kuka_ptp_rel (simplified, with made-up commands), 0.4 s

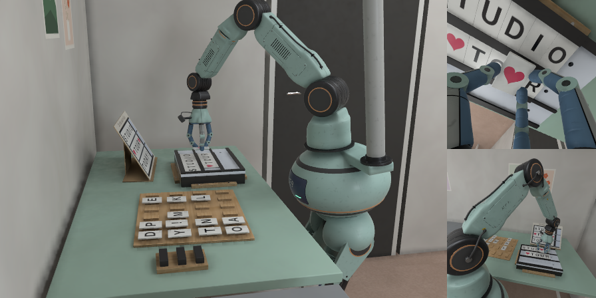R joints 46 35 101 13 43 36, 343 -345 101, 1 9 -100, -4 -99 -9, 38, tips 0 -41 147, 16 11 147, -17 11 147. Torso joints 290. Base. Camera 612 1329 541, -20 -94 -26, -98 21 0

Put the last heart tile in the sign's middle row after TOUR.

PTP_REL {A1 7.64, A2 8.52, A3 -15.25, A4 -0.55, A5 9.69, A6 -6.48}
GRIP(22.8)
